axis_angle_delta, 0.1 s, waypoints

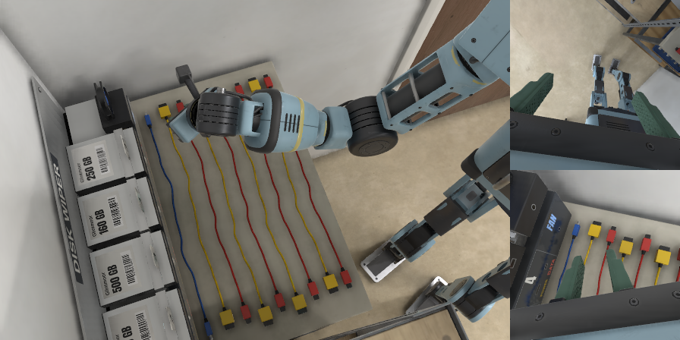R 401 -629 100, 6 -60 -80, -100 -9 0, 32. L 292 199 385, 0 0 -100, 0 -100 0, 110. Camera 599 -167 1030, -23 -27 -93, -75 66 0

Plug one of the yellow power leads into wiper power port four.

right position: 0.6 -2.8 -1.6; rotation: 0.01 -0.01 -1.00 15.7
left position: 0.0 0.0 0.0; rotation: 0.95 0.14 0.27 0.2
